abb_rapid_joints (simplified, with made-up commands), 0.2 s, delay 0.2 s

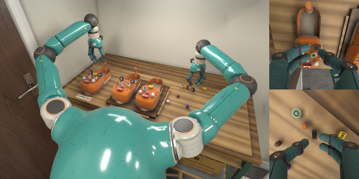R joints 111 71 -72 78 98 -97 95, 590 -309 76, 0 0 -100, 47 -88 0, 21, tips 0 -20 145, 12 19 147, -12 18 146. L joints 125 70 -73 76 -76 108 -65, 566 284 187, 0 1 -100, -19 -98 0, 16, tips 0 17 146, 12 -16 147, -12 -16 146. Torso joints 394. Base. Camera -271 -163 678, 76 20 -62, 23 -97 -3
T_ROB_R: MoveAbsJ [111.0,71.2,-71.8,77.8,98.3,-96.6,94.6], v10, fine, tool0;
T_ROB_R: g_MoveTo 21.1;
T_ROB_R: Set_thumb [0.0,-19.6,145.3];
T_ROB_R: Set_index [11.5,18.8,146.6];
T_ROB_R: Set_middle [-11.5,18.4,146.4];
T_ROB_L: MoveAbsJ [124.7,70.4,-72.8,75.9,-76.1,108.0,-64.6], v10, fine, tool0;
T_ROB_L: g_MoveTo 15.6;
T_ROB_L: Set_thumb [0.0,17.0,145.6];
T_ROB_L: Set_index [11.5,-15.8,146.7];
T_ROB_L: Set_middle [-11.5,-15.7,146.1];
Set_torso [393.9];
Set_base [0.0,0.0,0.0];

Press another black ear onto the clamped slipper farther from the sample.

T_ROB_R: MoveAbsJ [108.1,71.0,-72.1,78.9,97.3,-93.8,96.3], v80, fine, tool0;
T_ROB_R: Set_thumb [0.0,-19.7,145.3];
T_ROB_R: Set_index [11.5,18.9,146.5];
T_ROB_R: Set_middle [-11.5,18.5,146.3];
T_ROB_L: MoveAbsJ [124.7,70.4,-72.8,76.0,-76.1,107.9,-64.6], v10, fine, tool0;
T_ROB_L: g_MoveTo 15.8;
T_ROB_L: Set_thumb [0.0,16.6,145.6];
T_ROB_L: Set_index [11.5,-15.7,146.7];
T_ROB_L: Set_middle [-11.5,-15.8,146.1];
Set_base [0.0,-0.1,0.0];
